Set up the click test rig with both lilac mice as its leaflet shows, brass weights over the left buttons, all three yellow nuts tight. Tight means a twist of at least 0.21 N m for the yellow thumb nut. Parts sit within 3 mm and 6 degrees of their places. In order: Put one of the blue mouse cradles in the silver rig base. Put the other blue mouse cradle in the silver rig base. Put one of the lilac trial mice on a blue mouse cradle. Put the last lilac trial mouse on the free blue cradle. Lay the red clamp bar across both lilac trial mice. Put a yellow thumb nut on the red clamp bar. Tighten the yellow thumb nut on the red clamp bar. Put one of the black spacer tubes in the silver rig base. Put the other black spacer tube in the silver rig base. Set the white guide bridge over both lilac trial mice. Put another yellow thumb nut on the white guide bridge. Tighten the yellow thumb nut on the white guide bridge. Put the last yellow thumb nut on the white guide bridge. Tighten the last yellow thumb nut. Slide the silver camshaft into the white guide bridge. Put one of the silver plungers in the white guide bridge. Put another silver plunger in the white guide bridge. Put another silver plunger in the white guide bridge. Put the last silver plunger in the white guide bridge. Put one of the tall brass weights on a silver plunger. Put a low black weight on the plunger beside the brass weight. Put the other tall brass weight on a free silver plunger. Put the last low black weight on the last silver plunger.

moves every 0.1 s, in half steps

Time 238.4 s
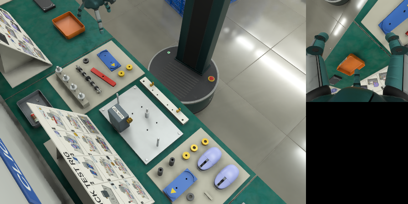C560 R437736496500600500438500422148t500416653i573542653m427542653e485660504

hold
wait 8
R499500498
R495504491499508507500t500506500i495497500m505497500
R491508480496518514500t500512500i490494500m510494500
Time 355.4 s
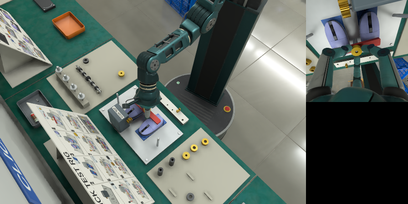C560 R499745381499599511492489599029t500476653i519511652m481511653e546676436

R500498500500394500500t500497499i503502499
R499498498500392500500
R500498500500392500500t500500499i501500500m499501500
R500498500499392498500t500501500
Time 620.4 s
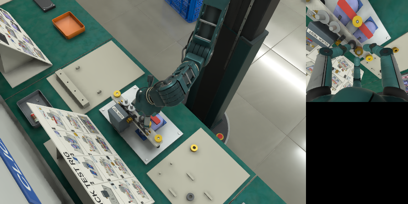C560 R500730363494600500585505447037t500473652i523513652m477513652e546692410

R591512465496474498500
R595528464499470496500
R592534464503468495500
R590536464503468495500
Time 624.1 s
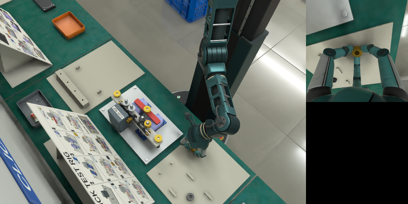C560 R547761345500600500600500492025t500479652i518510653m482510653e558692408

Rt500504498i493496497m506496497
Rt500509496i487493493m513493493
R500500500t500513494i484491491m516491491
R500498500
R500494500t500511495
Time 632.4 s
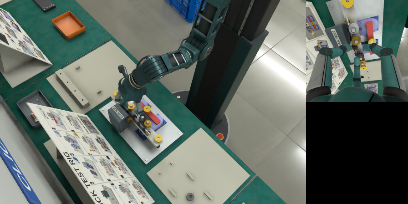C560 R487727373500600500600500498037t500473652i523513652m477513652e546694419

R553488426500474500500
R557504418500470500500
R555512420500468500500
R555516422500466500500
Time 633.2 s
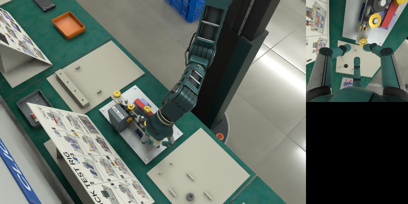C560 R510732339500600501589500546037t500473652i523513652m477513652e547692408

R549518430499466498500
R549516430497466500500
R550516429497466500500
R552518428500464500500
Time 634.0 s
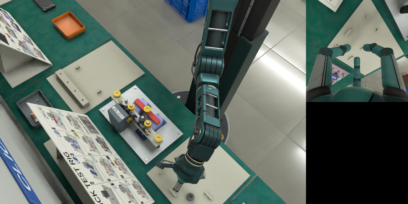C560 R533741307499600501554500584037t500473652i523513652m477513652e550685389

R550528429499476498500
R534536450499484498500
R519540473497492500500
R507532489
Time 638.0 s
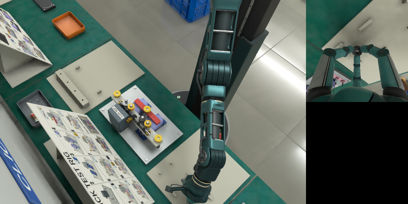C560 R540757297500600500545500589021t500481652i517510652m484509651e552675374

R500480503
R500486500
R500494500
hold
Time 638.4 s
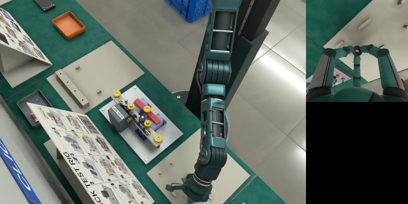C560 R540754297500600500545500589021t500481652i517510652m484509651e552677376

hold
R497482505500502500500
R490464513500506500500
R476454531500514500500
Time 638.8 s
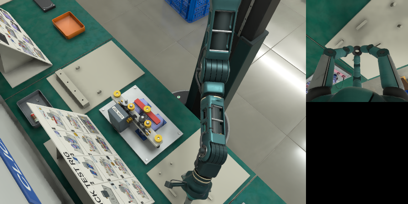C560 R538749299500600500548500588021t500481652i517510652m484509651e552679379

R463452549500522500500
R452456567500532500500
R444462579501540502500
R440468584501548502500
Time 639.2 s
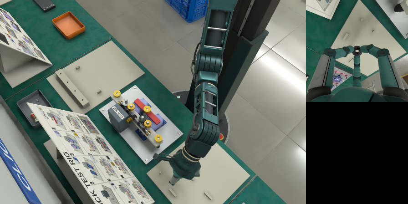C560 R527740315499600499569501572021t500481652i517510652m484509651e550686391

R439472586501554502500
R437476587503558500500
R436478585503560500500
R437478584501562502500i485491492m514492493
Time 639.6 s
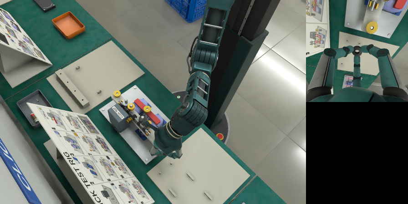C560 R514734333499600500593501537021t500481652i517510652m484509651e548690401

R437478584501562502500
R436478585504562502500
R436476585504564502500
R437478587501562502500
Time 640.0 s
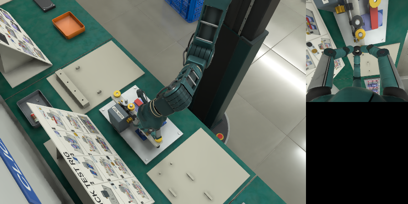C560 R501729352499600500600501490021t500481652i517510652m484509651e546691407

R437478587501560502500
R436478585504556502500
R436478585504554502500
R436484585503550500500
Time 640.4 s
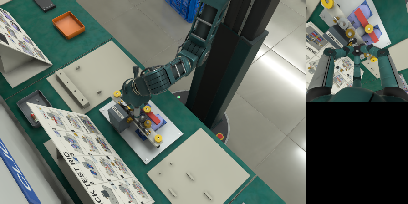C560 R487724371499600502587502451021t500481652i517510652m484509651e541692410

R438494581503542500500
R452510564503530500500
R466524544501520502500
R482524523501510502500
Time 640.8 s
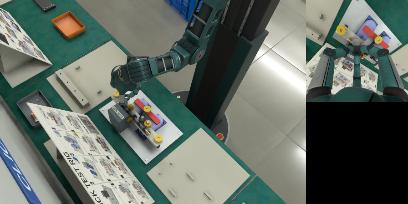C560 R478727384500600502575502434021t500481652i517510652m484509651e538691412

R495518510
R500510500
hold
hold
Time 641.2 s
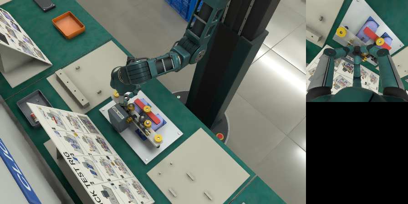C560 R478729384499600503575502434021t500481652i517510652m484509651e538692413

hold
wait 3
R498506501501500502500
R498512501
R500512500
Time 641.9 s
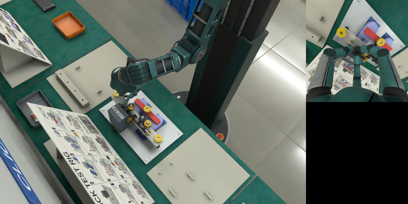C560 R477730384499600503575503434021t500481652i517510652m484509651e538692413

R500510500
R500508500i485490492m514493494
R500508500m514493494
R500508500m514493493
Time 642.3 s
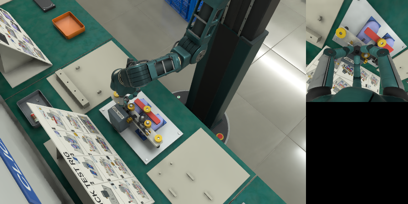C560 R477732384499600503575503434021t500481652i517510652m484509652e539692414

R500506500
hold
hold
hold
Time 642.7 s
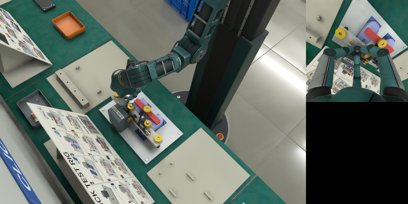C560 R477733384499600503575503434021t500481652i517510652m484509652e539692414

hold
hold
R500508500
R500516500i485490492m514493493
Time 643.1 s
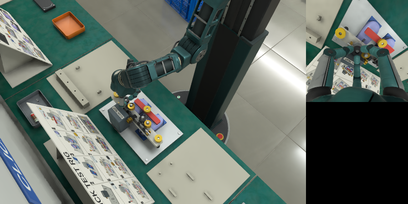C560 R477734384498600503575503434021t500481652i517510652m484509652e539692414

R500516500i485490492m514493493
R500514500i485490492m514493493
R502510499i485490492m514493493
R502506499i485490492m514493493
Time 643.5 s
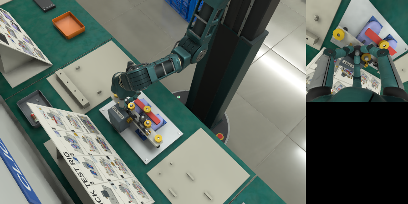C560 R478737384499600503575503434021t500481651i517510652m484509652e539692414

R500502500i485490492m514493493
Ri485490492m514493493
Ri485490492m514493493
Ri485490492m514494493
Ri485490492m514494493
Ri485490492m514494493
R500502500t500508496i489493494m511495495
Rt500503499i496497499m504498499
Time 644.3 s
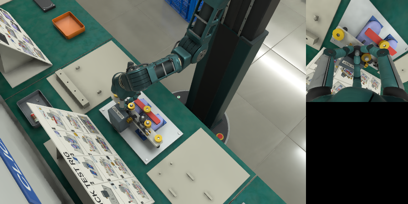C560 R478737384498600503575503434022t500481652i517510652m484509652e539692414

Rt500499500i501500500m499500500
Rt500499500m499501500
Rt500498500i501501500m499501500
Rt500498500i502501500m498501500
R500500500t500494500i505503500m494504500
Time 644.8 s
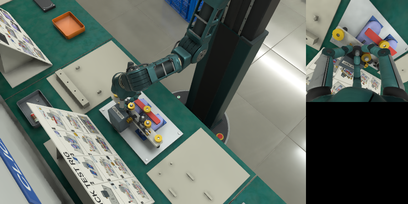C560 R478738384499600503575503434027t500478652i520511652m482510652e539692414

Rt500490500i509505500m488507500
Rm486508500
Rm486508501
Rt500498501m486508502
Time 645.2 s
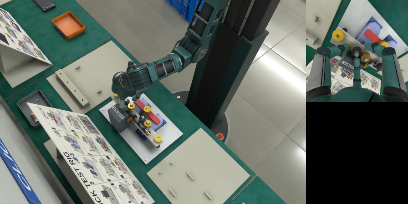C560 R478737384499600503575503434044t500468652i528516652m476514650e540692414

Rm487508503
Rm487508503
Rm486508503
R495498494m486508504
R495486494m485509504
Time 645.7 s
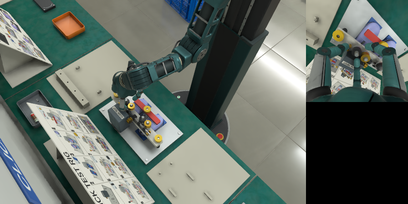C560 R478737385499600503575503434047t500468653i528516652m473516651e540692415

R498470494
R508450501498502504500
R530444517498502504500m497501501
R557452533495500507500m508496499
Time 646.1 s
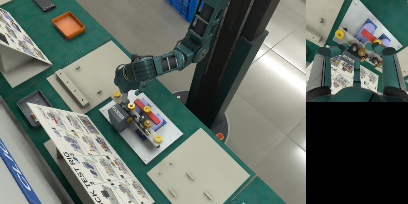C560 R482726386496600502574504433056t500468653i528516652m462522654e541693415

R576462546491500511500m510494499
R584472550489500512500
R581478547489500512500
R566484538491498508500m502499499
